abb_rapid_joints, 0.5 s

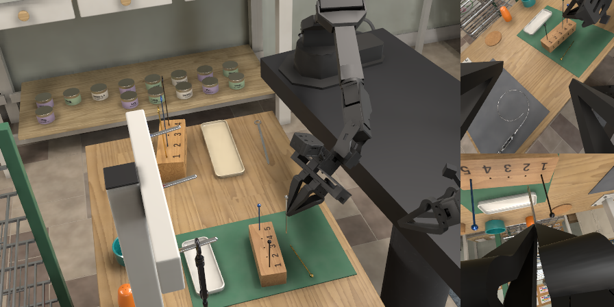R joints 69 44 74 -60 51 98, 400 34 147, 76 10 -64, -11 99 3, 1. L joints 40 -34 146 9 19 138, 297 260 283, 56 -53 -64, -83 -40 -40, 66. Camera 773 759 932, -26 -74 -62, -93 37 -5
T_ROB_R: MoveAbsJ [69.1,43.8,73.8,-59.8,51.5,98.4], vmax, fine, tool0;
T_ROB_R: g_MoveTo 1.0;
T_ROB_L: MoveAbsJ [39.8,-34.4,145.5,8.6,18.7,138.3], vmax, fine, tool0;
T_ROB_L: g_MoveTo 66.0;

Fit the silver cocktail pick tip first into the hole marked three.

T_ROB_R: MoveAbsJ [68.6,46.1,73.8,-63.8,50.1,98.3], vmax, fine, tool0;
T_ROB_R: g_MoveTo 0.0;
